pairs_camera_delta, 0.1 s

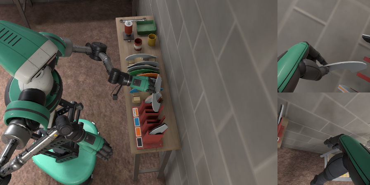R -175 233 1181, -4 52 85, 97 24 -11, 96, tips 15 -12 123, 21 106 124, 4 106 125, -13 107 122, -28 104 102. L 74 -5 1459, 65 26 72, -72 -12 69, 0, tips 15 -40 124, 16 -55 126, 6 -45 63, -10 -42 56, -22 -41 51. Base. Camera 2384, 4 -52 -85

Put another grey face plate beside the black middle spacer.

R: position x=+0 y=+0 z=+0 | L: position x=-1 y=+30 z=-9 rotation rx=+8.5 ry=+5.6 rz=+11.0 thumb thumb_x=+1 thumb_y=-9 thumb_z=-3 index index_x=+2 index_y=+9 index_z=-3 middle middle_x=+0 middle_y=+1 middle_z=+0 ring ring_x=+0 ring_y=+0 ring_z=+0 little little_x=+1 little_y=+1 little_z=+0 | base forward=+0 left=+0 turn_left=+0.0
